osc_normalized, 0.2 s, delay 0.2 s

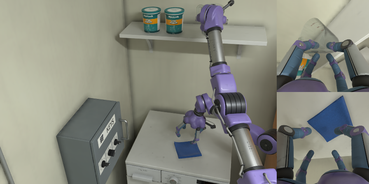R 818 -22 940, 26 17 -95, 18 96 22, 100, tips 0 -60 179, 60 0 179, 0 60 179, -60 0 179. L 831 -149 1613, 70 -61 -38, -68 -73 -8, 38, tips 0 29 179, 29 0 179, 0 -29 179, -29 0 179. Camera -308 838 2087, 77 -37 -51, -46 -88 -6

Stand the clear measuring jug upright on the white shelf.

[0.000, 0.000, 0.000, 0.000, 0.000, 0.000, -0.02, 0.000, 0.000, 0.000, 0.000, 0.000, 0.000, 0.000, 0.000, 0.000, 0.000, 0.000, 0.000, 0.018, -0.011, 0.004, -0.016, -0.027, 0.001, 0.46, 0.000, 0.014, 0.000, 0.022, 0.000, -0.003, -0.006, -0.018, -0.001, -0.011, 0.000, 0.000]
